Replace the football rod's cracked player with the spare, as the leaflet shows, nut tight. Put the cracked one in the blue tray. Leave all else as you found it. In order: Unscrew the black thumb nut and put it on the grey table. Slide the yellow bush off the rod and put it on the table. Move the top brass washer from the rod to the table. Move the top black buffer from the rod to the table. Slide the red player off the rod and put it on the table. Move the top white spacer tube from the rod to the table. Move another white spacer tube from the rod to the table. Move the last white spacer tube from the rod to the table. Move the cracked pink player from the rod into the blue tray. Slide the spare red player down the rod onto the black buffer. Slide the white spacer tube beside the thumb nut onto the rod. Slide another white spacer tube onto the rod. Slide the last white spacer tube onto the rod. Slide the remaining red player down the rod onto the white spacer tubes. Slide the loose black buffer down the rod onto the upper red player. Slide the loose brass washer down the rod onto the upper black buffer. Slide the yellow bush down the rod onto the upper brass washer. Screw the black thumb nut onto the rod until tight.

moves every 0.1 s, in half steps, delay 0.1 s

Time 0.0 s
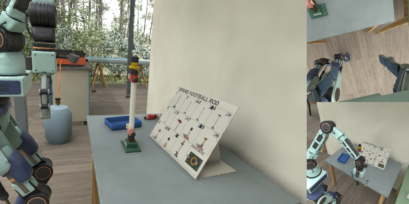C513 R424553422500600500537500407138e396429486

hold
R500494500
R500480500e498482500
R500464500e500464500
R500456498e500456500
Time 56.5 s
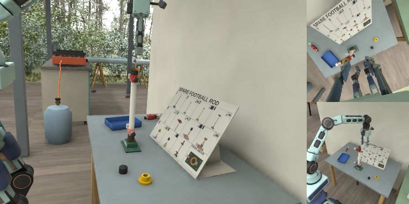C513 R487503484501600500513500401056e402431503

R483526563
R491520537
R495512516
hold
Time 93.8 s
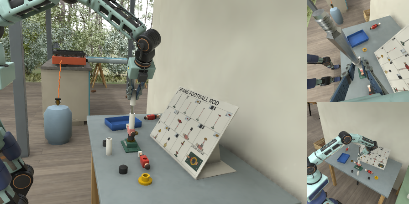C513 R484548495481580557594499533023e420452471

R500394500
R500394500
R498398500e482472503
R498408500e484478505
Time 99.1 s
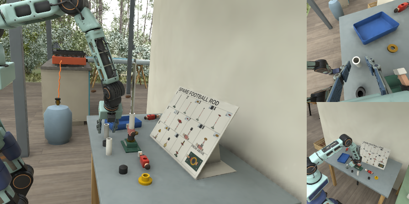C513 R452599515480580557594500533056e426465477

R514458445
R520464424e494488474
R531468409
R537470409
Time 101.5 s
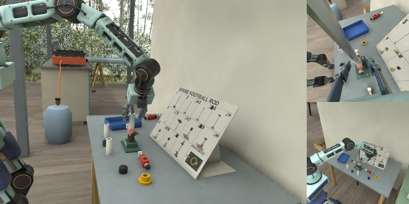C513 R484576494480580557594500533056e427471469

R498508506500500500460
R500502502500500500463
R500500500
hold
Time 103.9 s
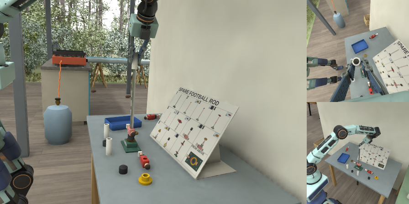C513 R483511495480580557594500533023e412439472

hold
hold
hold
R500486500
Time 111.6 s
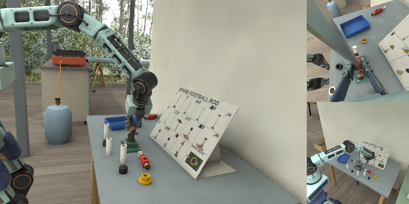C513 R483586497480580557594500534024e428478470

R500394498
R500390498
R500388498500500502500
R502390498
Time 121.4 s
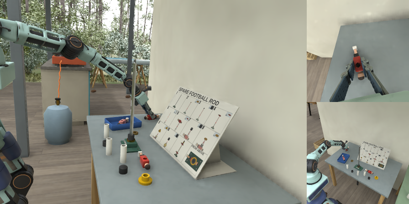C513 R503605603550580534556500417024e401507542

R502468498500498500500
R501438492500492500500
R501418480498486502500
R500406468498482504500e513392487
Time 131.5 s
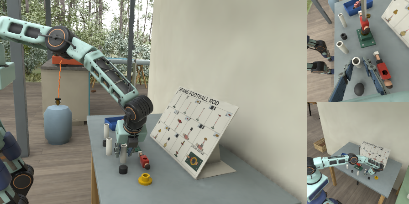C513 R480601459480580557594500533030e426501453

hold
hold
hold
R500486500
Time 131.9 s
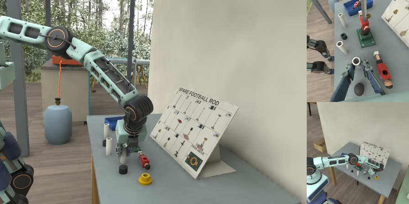C513 R480601459480580557594500533023e426502452

R500466500
R500436502
R500412506
R501398512
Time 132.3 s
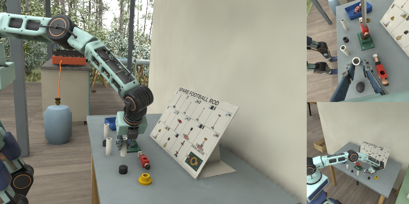C513 R480591459480580557594500533023e426493454

R503394516
R505390514e494426525
R507390512
R507392510
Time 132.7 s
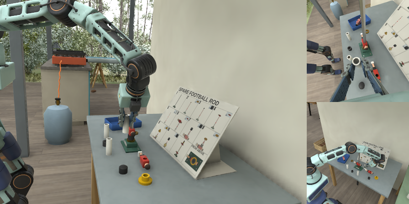C513 R481567462480580557594500533023e426474459

R507392514
R507396519
R508394529
R505398538e484450527
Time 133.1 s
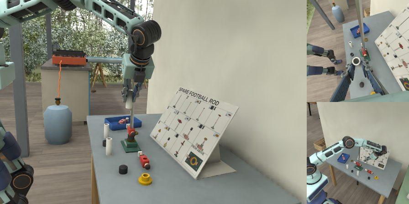C513 R483544465480580557594500533023e422460462

R503400544e482452531
R504404550
R502408554
R502408560
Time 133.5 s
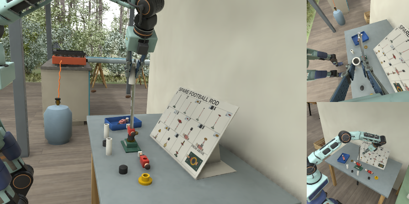C513 R483522475480580557594500533023e418449468

R501412564
R501418564
R500426560
R501446546
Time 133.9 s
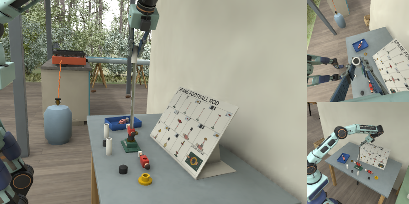C513 R483503489480580556594500534023e414440474

R500468528
R501486512
R500496504
hold
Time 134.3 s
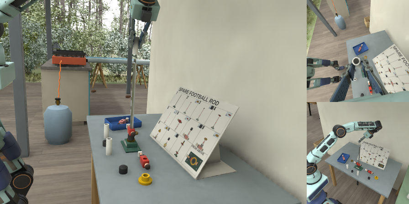C513 R483497495480580557594500534023e412438476

hold
R500512500
R500526500
R500534500e503506512
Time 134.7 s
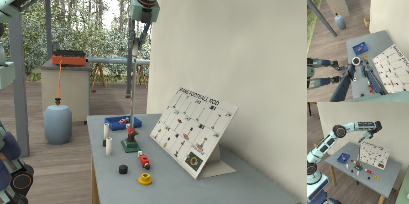C513 R483498495480580557594500534023e412438476

R500536500
R500538500
R500540498
R500554500
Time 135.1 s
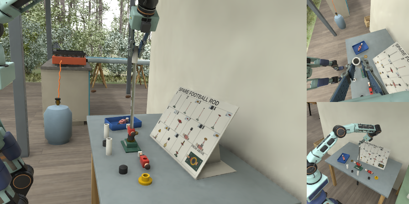C513 R483507495479579557594500534023e413440478

R500570500
R500590500
R500600500
R500606500e521536508
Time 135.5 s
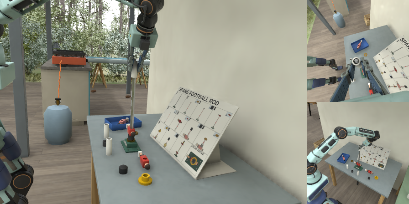C513 R483524495479579557594500534023e416443478

R502606500
R502604502
R500604500
R500604500
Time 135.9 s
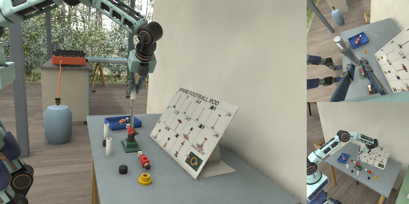C513 R483547495479579557594500534023e421453478

R502602500e520558504
R502598500e518560503
R500592502
R500568500
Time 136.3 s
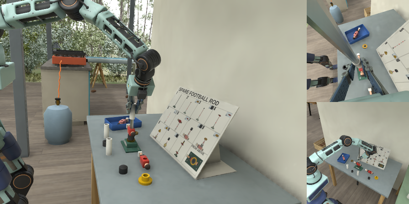C513 R483570495479579557594501534023e426467478

R502542500
R502522500
R500512502498500498500
hold
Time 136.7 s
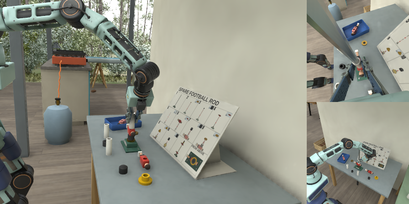C513 R484578495480580557594500534023e428474476

hold
R500504500500500500533
hold
hold
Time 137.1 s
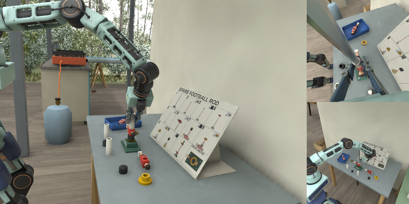C513 R484579495480580557594500534029e428474477

hold
hold
hold
R502498500
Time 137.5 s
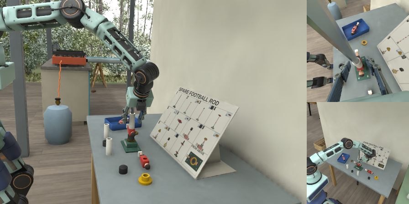C513 R484579495480580557594500534056e428474477

R504490494
R505480486
R506472479
R504472474
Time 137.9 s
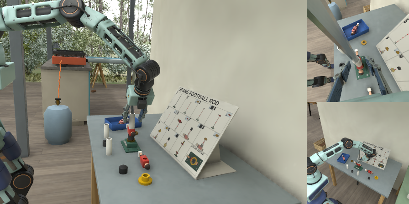C513 R485576493480580557594500534056e428473476

R493486462
R480504451
R462522445
R444536444e498492478
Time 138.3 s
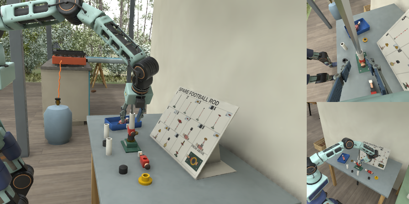C513 R482574484480580557594500534056e427471472

R431542465e498486494
R430542497e497480508
R432540533e496476522
R438534561e495474535
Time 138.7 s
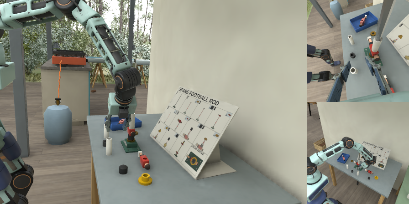C513 R467583479480580557594499533056e426467470

R448526580e495476544
R458518587e496482548
R469514589e494484549
R478510580e495490542
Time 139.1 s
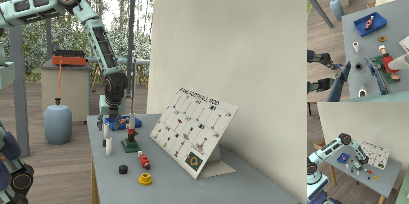C513 R456589497480580557594500534056e425462479

R490504559
R497502536
R499500518
hold
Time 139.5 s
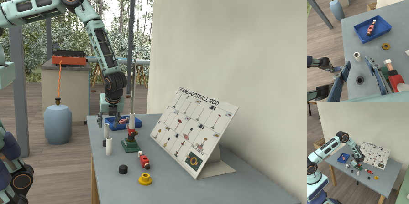C513 R454590508480580556594500534056e424460486

hold
hold
R496510506
R495522514
R492534527
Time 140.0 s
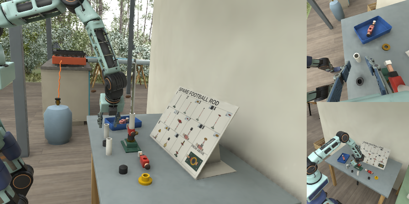C513 R454591509480580557594500534056e424460486

R490542533
R490538529
R493526519500500500460
R495514510500500500460
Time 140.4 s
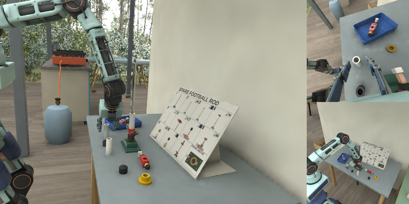C513 R452599515480580557594500534056e425466488

R498506506500500500460
R498502502500500500470
R500502500
hold
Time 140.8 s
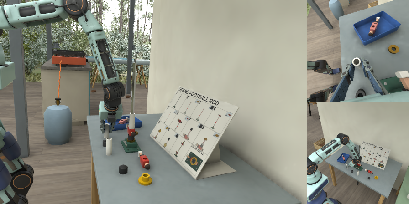C513 R451601517479580557594500534023e426467489

hold
hold
hold
hold
R500488500
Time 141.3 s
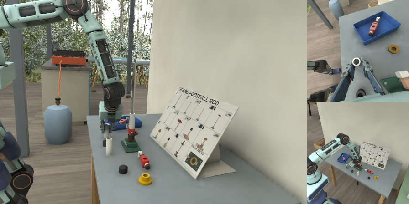C513 R451601517479580557594500534023e426467489

R500470498e491474509
R502442496e485456509
R504422494e478440504
R507406487e472432500
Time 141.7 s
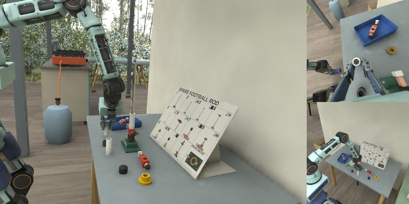C513 R451594516480580557594500534023e424462490

R507400485e468432498
R509398483e466436497
R509400485e466440497
R511400485e464444497
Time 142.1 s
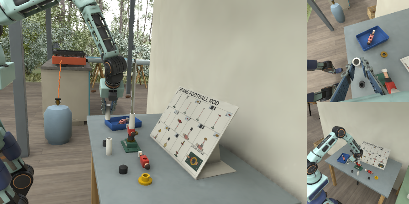C513 R453573513480580556594500534023e417446489

R511400487e464448495
R513398485e464452495
R515398485e465458495
R515402487e469464492
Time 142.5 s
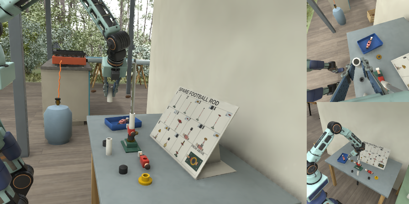C513 R456550510480580556594500534023e408434488

R519402489e471468492
R523402486e475476492
R527402486e481482489
R533404484e491490487
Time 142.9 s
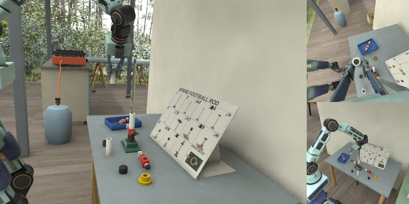C513 R460528507480580556594500534023e401426487

R539408479502500500500e501500486
R548418476e517514483
R558426472e530526478
R566440467
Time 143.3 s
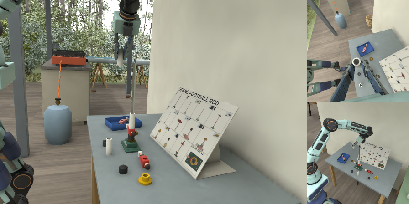C513 R468507502480580556594500534023e401426484

R566456467
R552476474
R535490483
R518498493
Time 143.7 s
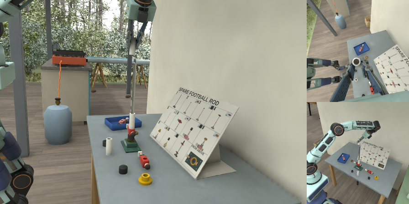C513 R481497496479580556594500534023e410436478

hold
hold
hold
R500510502
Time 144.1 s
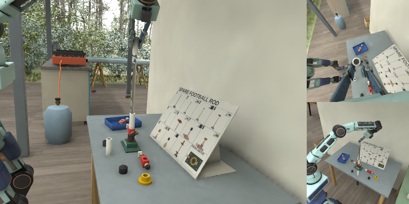C513 R483497495480580557594500534023e412438476

R498522502
R500532502
R500534500
R500536500
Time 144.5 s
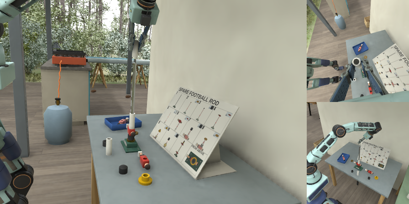C513 R483501495480580557594500534023e412438477

R500536500
R500546500
R500560500
R502578500e515522509
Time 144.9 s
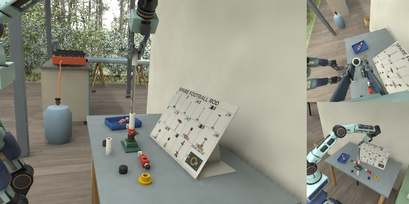C513 R483509495480580557594500534023e413440477

R502592500e519530511
R500602500
R500598500
R502598500
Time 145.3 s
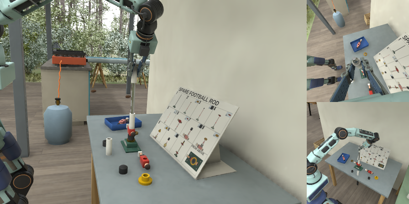C513 R483529495479579557594500534023e417446478

R502598502
R500594502e520544504
R500582500
R500560500
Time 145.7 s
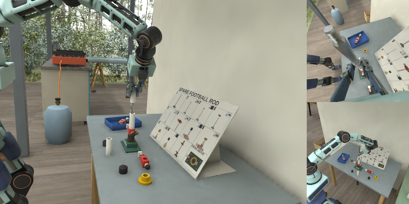C513 R483550495479579557594500534023e422456478

R502536500
R502520500
R500512500
R500506500
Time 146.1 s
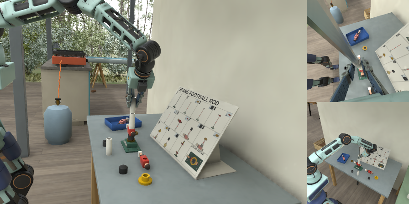C513 R483560495480580557594500534023e424461478

hold
hold
R500502500500500500533
hold
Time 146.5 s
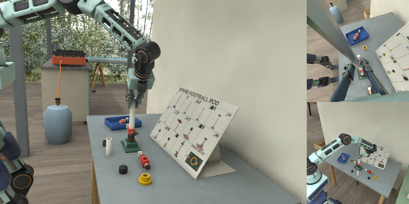C513 R483561495480580557594500534023e424461478

hold
hold
hold
hold
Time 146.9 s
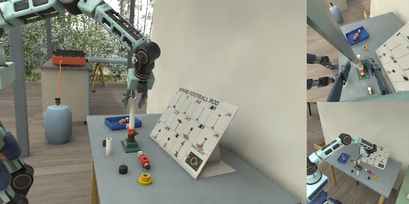C513 R483561495480580557594500534056e424461478

R502494496
R505482488
R506474479
R506474475
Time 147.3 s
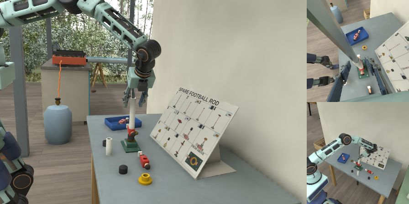C513 R484559494480580557594500534056e424461477

R502496472
R491528463
R480556451
R474574442e510536475
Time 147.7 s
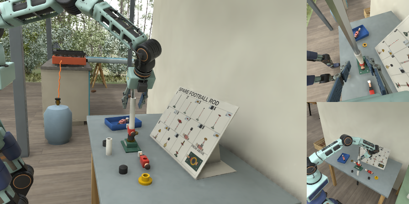C513 R483561486480580557594500534056e425462473

R465580438
R455582439
R450578442
R444572450
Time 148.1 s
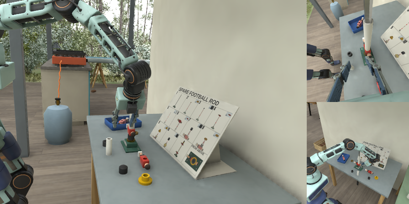C513 R475578473480579557594499534056e426470466

R451560462
R466540472498500500500
R481522485
R494508494
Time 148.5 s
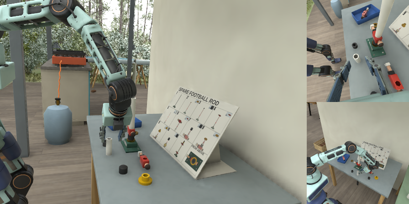C513 R466589465480580557594500534056e426474461

hold
hold
R500500500
R498506504
R497514510
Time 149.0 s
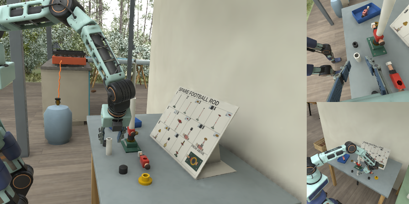C513 R466590465480580557594500534056e426474461

R494526521e505514516
R490540529
R490542531
R492532525
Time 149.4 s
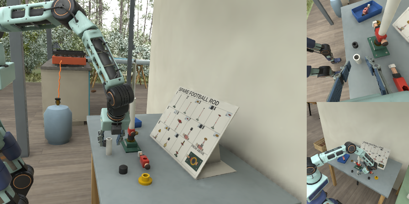C513 R464596469480580557594500534056e427477463

R495520514500500500460
R497512508500500500460
R500506502500500500460
R500502500500500500467
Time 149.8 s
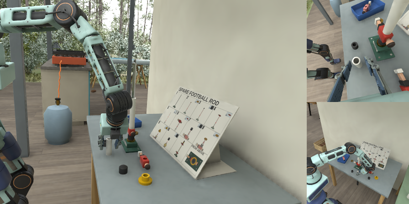C513 R463601473480580557594500534044e428479464

hold
hold
hold
hold
